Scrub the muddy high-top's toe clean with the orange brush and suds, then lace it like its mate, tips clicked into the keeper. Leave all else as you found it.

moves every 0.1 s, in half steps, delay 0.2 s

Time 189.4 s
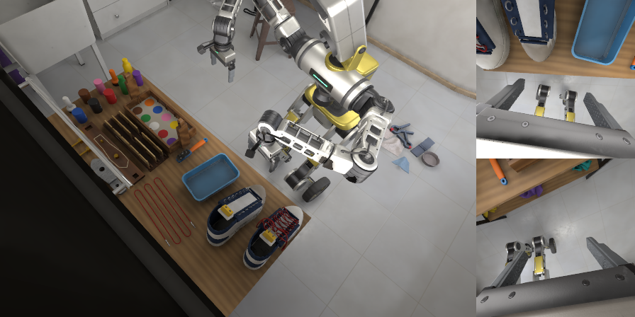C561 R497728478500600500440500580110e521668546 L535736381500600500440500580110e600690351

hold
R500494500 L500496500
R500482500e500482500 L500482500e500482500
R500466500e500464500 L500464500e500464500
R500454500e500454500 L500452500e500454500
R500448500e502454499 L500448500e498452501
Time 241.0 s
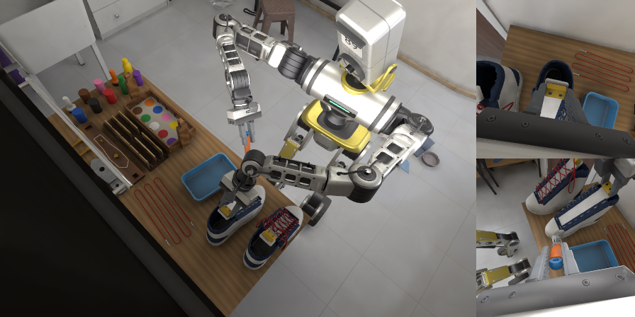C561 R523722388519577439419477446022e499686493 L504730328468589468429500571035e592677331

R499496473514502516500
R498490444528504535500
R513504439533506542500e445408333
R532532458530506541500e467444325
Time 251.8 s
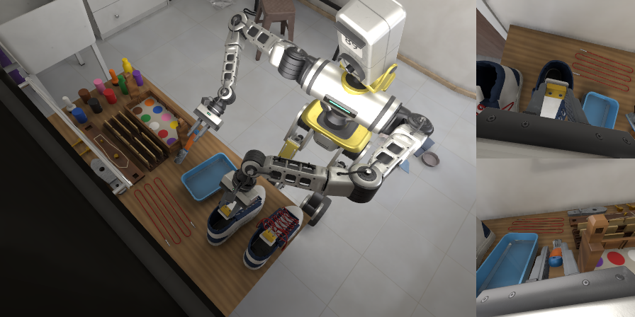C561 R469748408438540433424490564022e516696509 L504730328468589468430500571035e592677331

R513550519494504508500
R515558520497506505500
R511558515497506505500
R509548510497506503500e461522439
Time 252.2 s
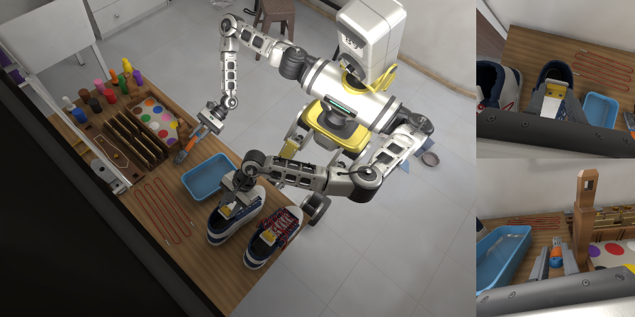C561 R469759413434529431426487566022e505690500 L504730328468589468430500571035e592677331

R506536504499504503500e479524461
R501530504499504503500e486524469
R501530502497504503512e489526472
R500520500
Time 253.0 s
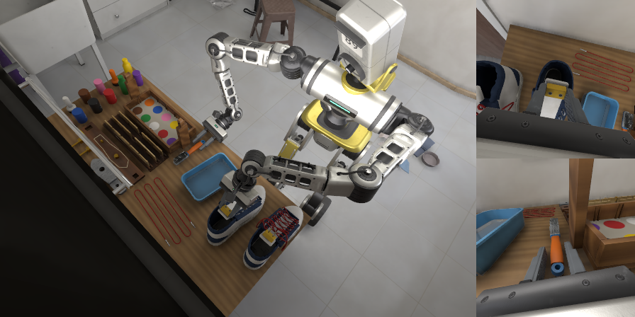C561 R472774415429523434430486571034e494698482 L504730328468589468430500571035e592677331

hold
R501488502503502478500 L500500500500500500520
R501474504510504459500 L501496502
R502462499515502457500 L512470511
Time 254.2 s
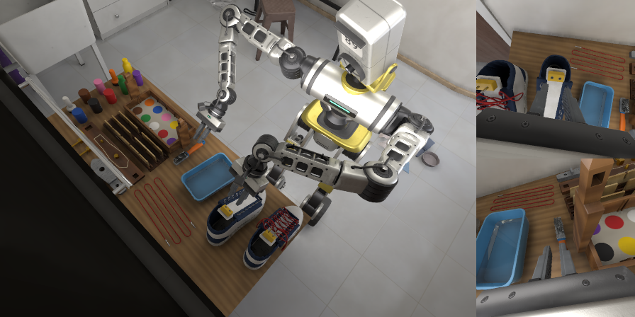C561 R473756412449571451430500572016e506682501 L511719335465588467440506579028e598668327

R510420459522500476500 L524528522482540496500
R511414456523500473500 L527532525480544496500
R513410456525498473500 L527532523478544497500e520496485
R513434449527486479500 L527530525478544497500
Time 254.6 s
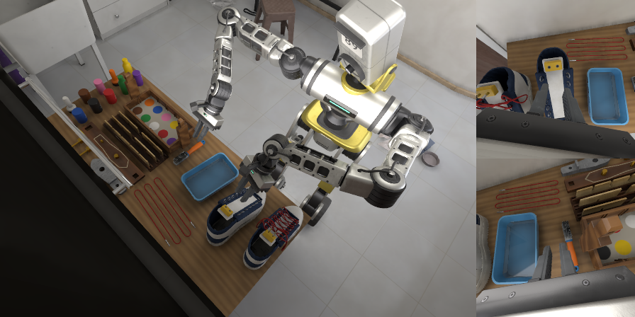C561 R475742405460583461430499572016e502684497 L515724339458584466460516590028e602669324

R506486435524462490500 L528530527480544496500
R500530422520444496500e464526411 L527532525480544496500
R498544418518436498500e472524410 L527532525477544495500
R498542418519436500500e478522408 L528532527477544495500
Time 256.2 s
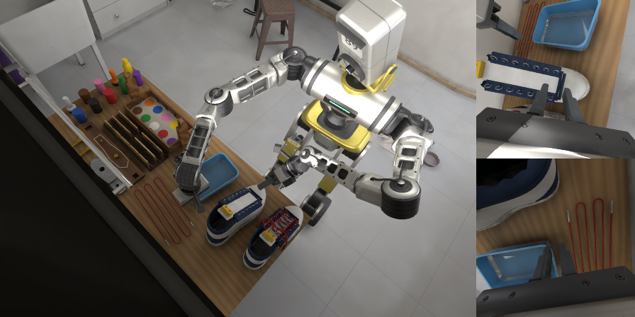C561 R475754345501600500423501436016e496698414 L535746358435575485557560556028e610669318

R499502503 L498500501 B500500501
R497500505 L497500503500502500500 B500500503
R496500508 L497500503 B500500507
R494500508500502500500 L495500504500502500500 B500500511
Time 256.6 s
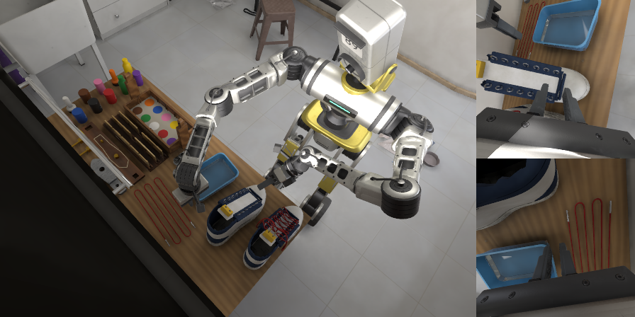C561 R475754345500600500423500436016e496699414 L535746358435575485556560556028e610669318

R494500513500504500500 L494500508500502500500 B500500514
R489500518500504500500 L491500511500504500500 B500500517
R485500524500504500500 L490500514500506500500 B500500519
R484500528500506500500 L486500515500506500500 B500500520
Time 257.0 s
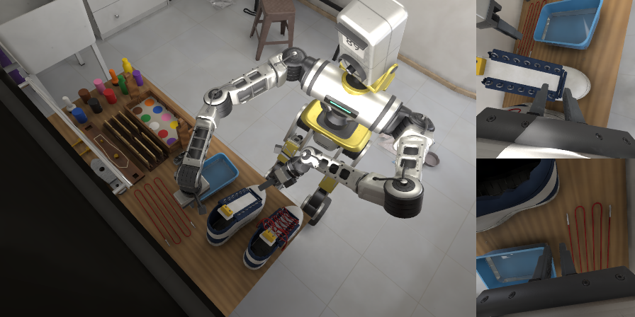C561 R476754343500600499424500435016e495699413 L536746357436575484556560557028e613669318

R481500532500508500500 L485500518500506500500 B500500521
R480500534500508500500 L484500520500508500500 B500500522
R478500537502506499500 L482500521500508500500 B500500521
R478500537502508499500 L481500519500506500500 B500500519
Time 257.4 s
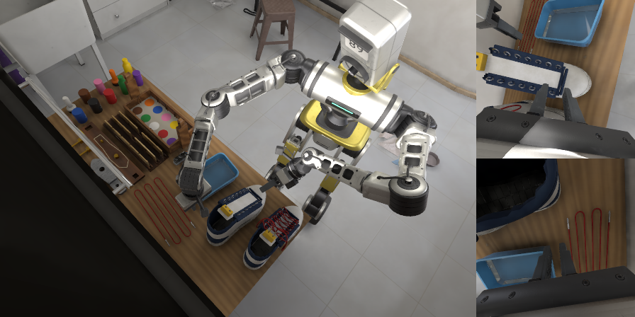C561 R478754341500600499425500434016e493699412 L537746355436575483555560558028e616669320

R478500537500508500500 L481500519500508500500 B500500517
R480500534500506500500 L484500520500508500500 B500500514
R482500529500506500500 L485500518500506500500 B500500511
R485502526500506500500 L488500515500504500500 B500500507
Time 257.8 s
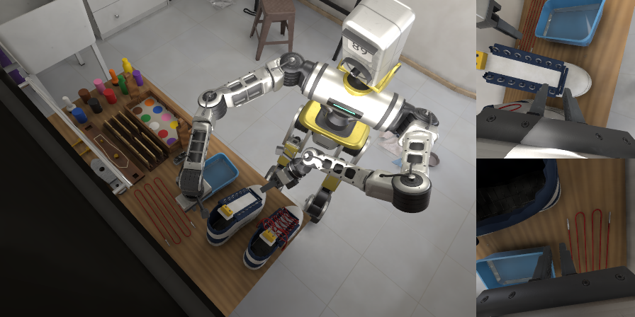C561 R478754341500600500425500433016e490700412 L537746355436575482555560558028e619669322

R488502521500504500500 L491500511500504500500 B500500504
R490500516500504500500e492492515 L492500509500504500500
R491498511 L494500506
R493498511500502500500 L493500504500502500500
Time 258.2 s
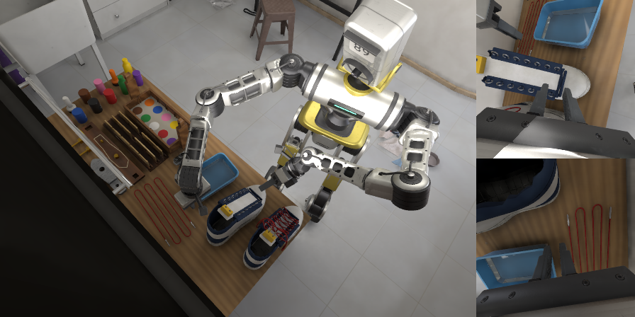C561 R476754343500600500424500435016e488699415 L536746357436575484556560557028e619670324

hold
hold
hold
R491536478499502503500 L500500500
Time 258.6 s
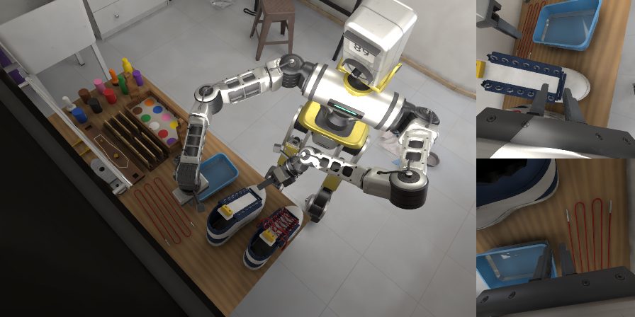C561 R475754345500600500423500436016e487699416 L535746358436575484557560556028e618670324

R481574456499504503500
R479590450499504503500
R480584454497504505500
R488568470
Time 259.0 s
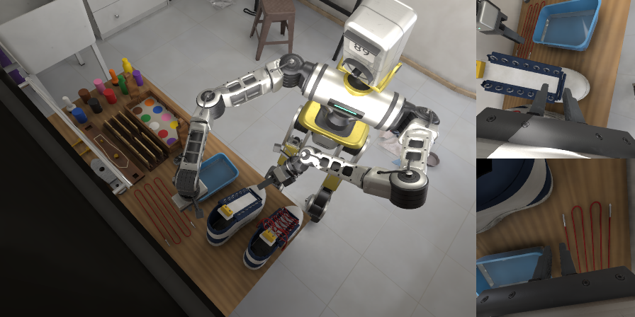C561 R473762341499600499422499437016e490702411 L535746358436575484557560556028e618670324

R496550489
R497526499
hold
hold
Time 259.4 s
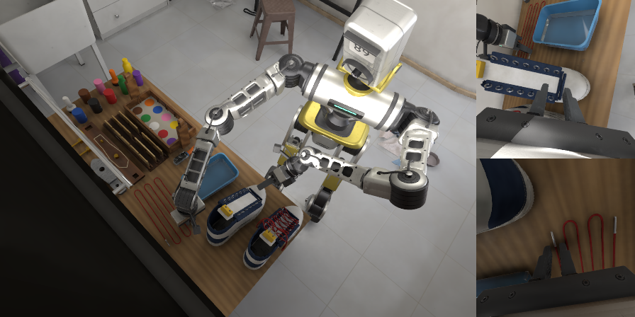C561 R471776334497600498421497438016e497708401 L535746357436575484557560556028e618670324

R500500500500500500485
hold
hold
hold
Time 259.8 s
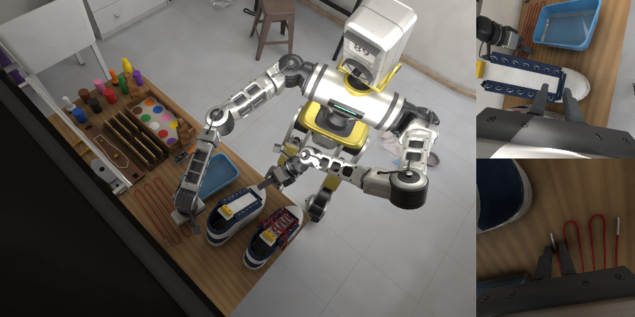C561 R471777334497600498421497438003e497708401 L535746357436575484557560556028e618670324

hold
hold
R503460501 L482520496
R504424507498498501500 L465536490501502502500
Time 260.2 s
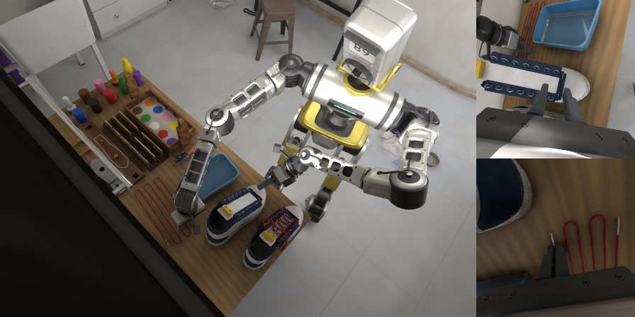C561 R471777334497600498421497438003e497708401 L535746357436575484557560556028e618670324

R516428522496496506500e460468557 L473528494
R530452541492492509500
R540462552490490509500
R545458559489488512500
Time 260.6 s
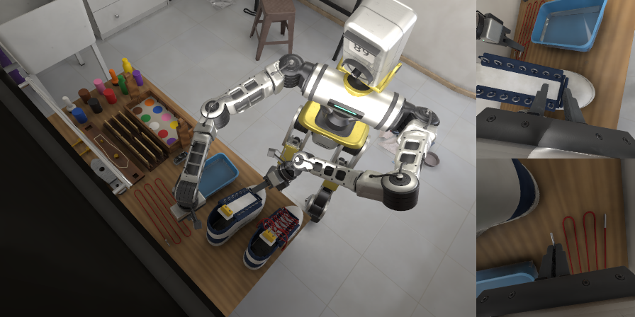C561 R472766336495600496422494437003e492704408 L530751356435575485557560556028e615674325

R552460563486490515500
R561470562483492518500
R568482558481496519500
R573490554480498521500
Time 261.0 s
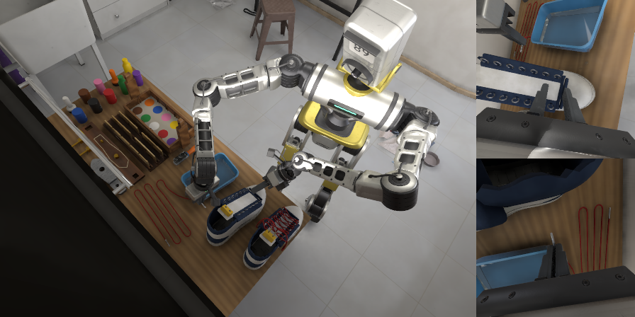C561 R482757348485598486429480433003e485700428 L530751356435574485557561556028e615675325

R575494555478500522500
R573494556478500522500
R568496545477496518500
R551506519476490504500
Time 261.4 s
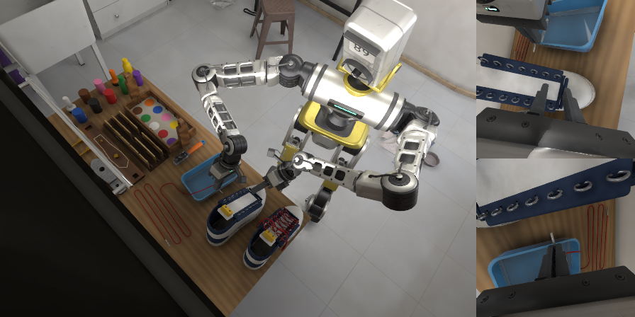C561 R497754361470591471435458436003e483700442 L530751356435574485557561556028e615675325

R535514497476484491500
R528518489474482485500
R528518491474480485500
R527518491475480487500
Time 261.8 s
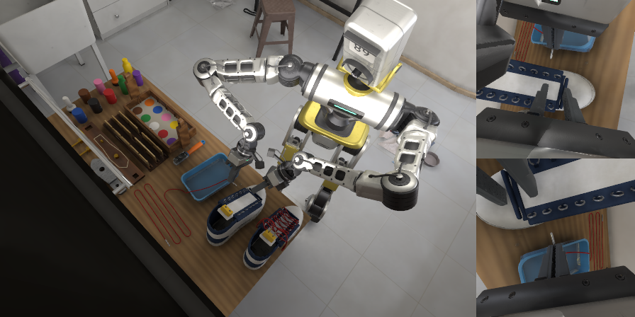C561 R508755366469583453441444442003e484701450 L530751356435574485557561556028e615675325

R523514492479484488500
R513506496489492493500
R504502499
hold
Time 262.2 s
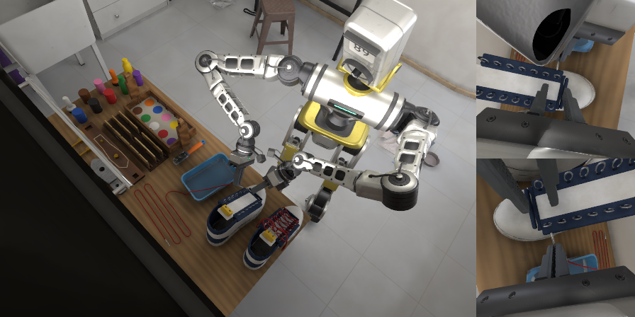C561 R514758364484575436443440444003e486699459 L530751356435574485557561556028e615675325

R500500500500500500500
R500500500
hold
hold
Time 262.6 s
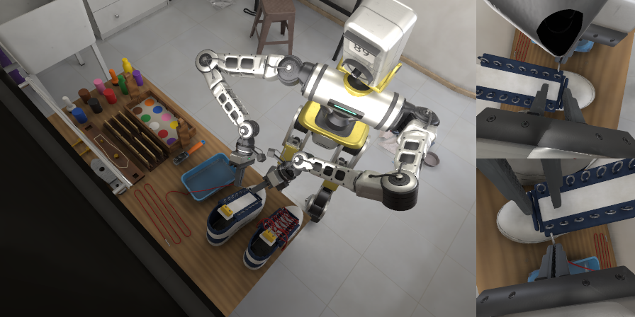C561 R515759364485574435443440444003e486699459 L530751356435574485557561556028e615675325

R501500497 L493508498500500500487
R506498494500498500500 L486518496
R513496489 L485518494
R521494487 L488514496
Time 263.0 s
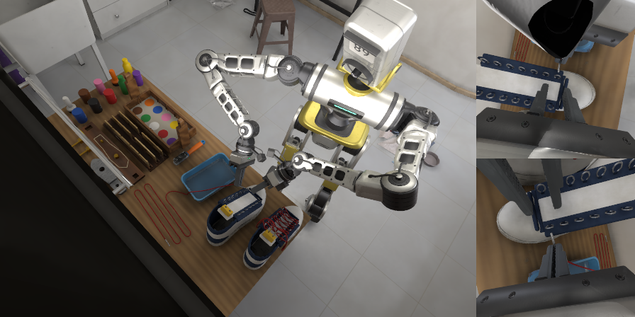C561 R515759364485574435443440444003e486700459 L530752356435574485557561556020e614675325

R525492485 L489512499
R520492485e497508472 L491512499
R513494489 L495506497
R505498496
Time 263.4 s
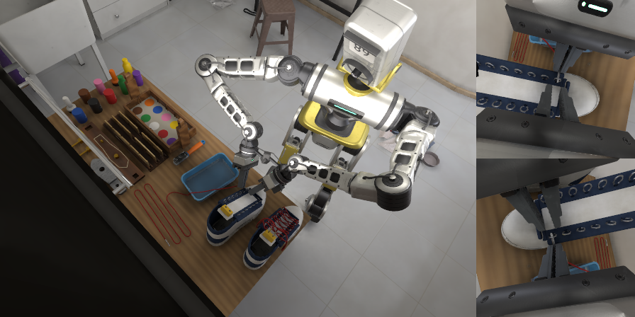C561 R518757361486574434443440444003e485702455 L527755356435574485557561556015e612678326

L500500500
L500500500500500500485
hold
hold
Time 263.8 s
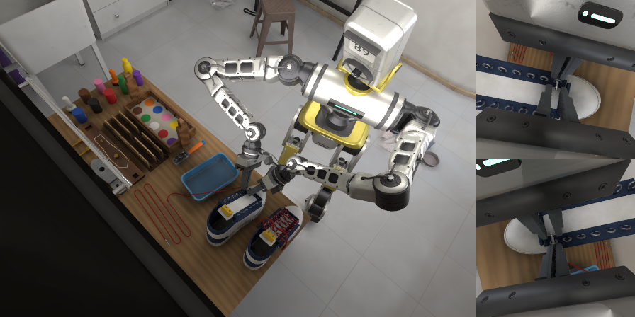C561 R520757360486574434443440444003e485702453 L526756355435574485557561556015e612679326

hold
hold
hold
R500500500498500501510
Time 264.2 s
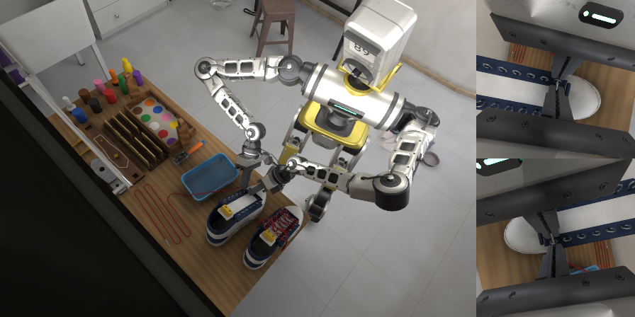C561 R520757360486574434443440444003e485702453 L526756355435574485557561556003e612679326

hold
hold
hold
R501496502 L505498496
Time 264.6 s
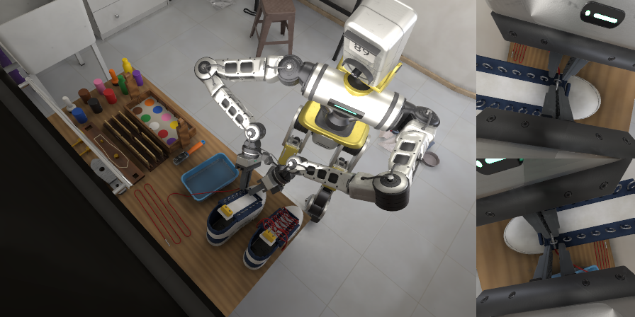C561 R520757360486574434444439444013e485702453 L526756355435574485557561556003e612679326

R502488506 L517494488
R504482505497496497500 L526490483
R507480502491488490500 L528490482
R516480499484482484500 L522492484
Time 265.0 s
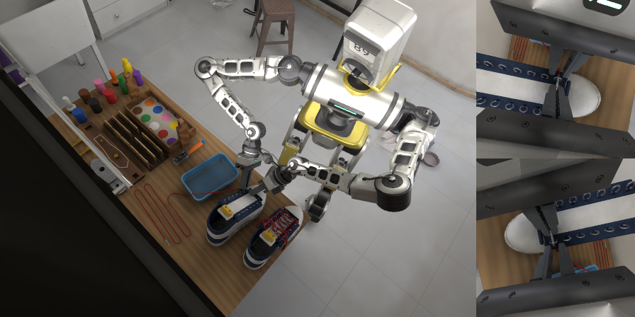C561 R520756361486574434444439444013e485702453 L528755354435574485557561556003e614678325

R528482497483480480500 L513494489
R534486493483482480500 L508492497503504503500
R532490489482482483500 L508490504509512510500
R523496488485484488500 L507486508516518516500
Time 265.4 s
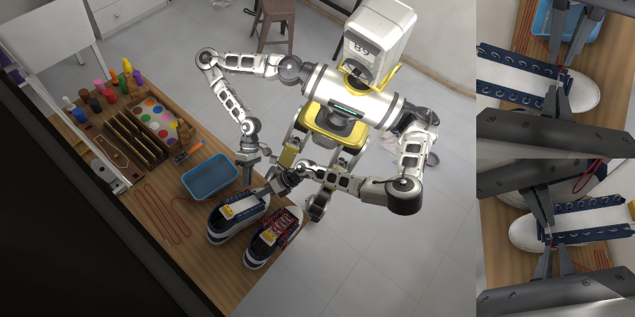C561 R524751361501568426444440444013e486697461 L532754351435574485557561556003e619676323

R513502487494492494500 L508486510518518517500
R506504492 L505490509515514514500
hold
L500498500
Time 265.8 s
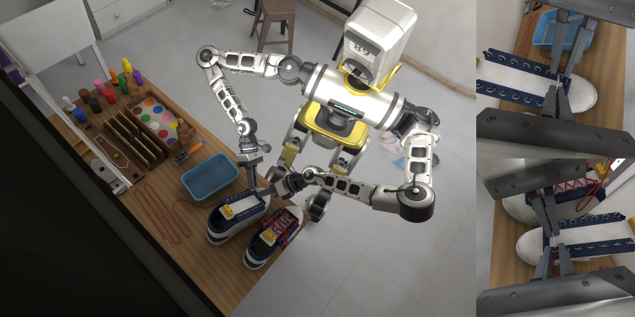C561 R529750358515559421444439444013e486697462 L534751352427568500557561555003e627679318

hold
hold
R500500500500500500487
hold
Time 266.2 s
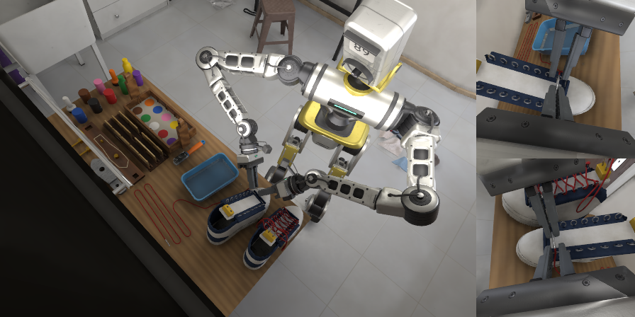C561 R529751358515559421444440444013e486698461 L534750353425566504557561556003e630681317

hold
hold
L500500500500500500525
hold
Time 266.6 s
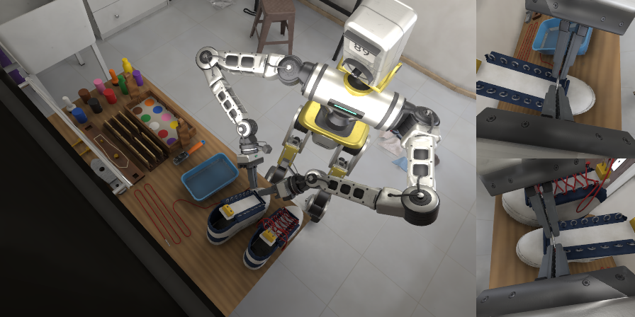C561 R529751358515559421444440444003e486698461 L534750353425566504557561556003e630681317

hold
hold
L504498499
L509496495e504488501
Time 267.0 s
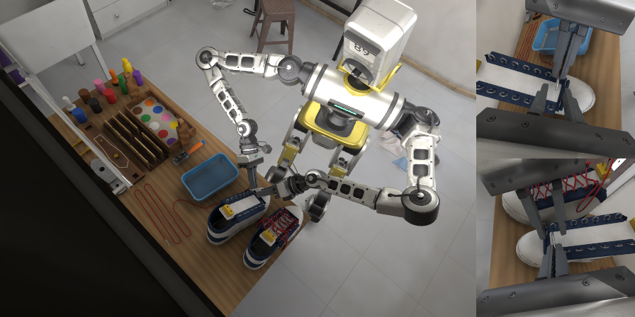C561 R529751358515559421444440444003e486698461 L534750353425566504557561556028e630681317

R492504509501504502500 L514494491e510484499
R477510525503512503500 L516492491e516488497
R468516536506518504500 L509494495494496494500e495482504
R462520538506520504500 L497502503482490485500e454468521
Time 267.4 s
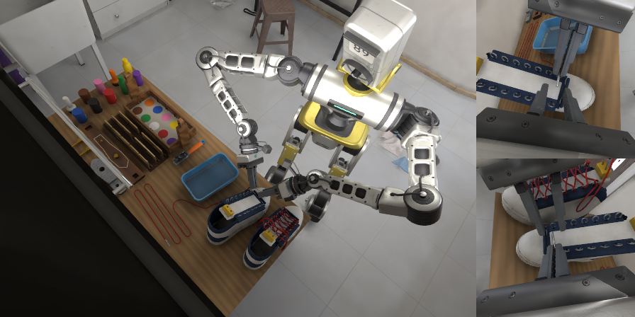C561 R528751359514560421443439444003e486698462 L536750352425566504557561556028e631679317

R466522524506516504500 L487506513476484478500
R478524503503508501500 L485508513473482477500
R489516491 L487506513473482475500
R496508493 L487506513473482475500
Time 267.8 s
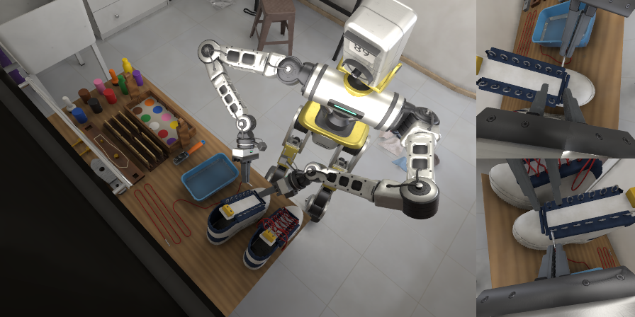C561 R521755365502563422438439450003e488695467 L536750352432573492559561553028e624673321

L489502512479486482500
hold
L500500500497498499500
hold
